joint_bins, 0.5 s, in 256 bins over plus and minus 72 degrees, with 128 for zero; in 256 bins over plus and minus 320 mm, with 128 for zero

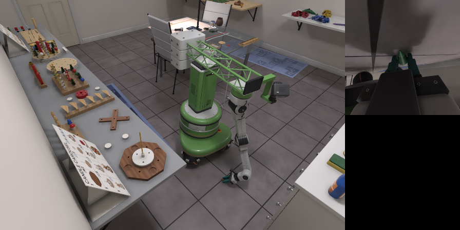R joints -77 17 102 29 -63 -72 -19, 438 -45 19, -52 -50 -69, 69 -72 0, 28. Torso joints 15. Base. Camera 1102 -981 1718, -65 37 -66, 49 87 1

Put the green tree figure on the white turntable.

115 129 140 137 130 125 123 0 128 128 128 128
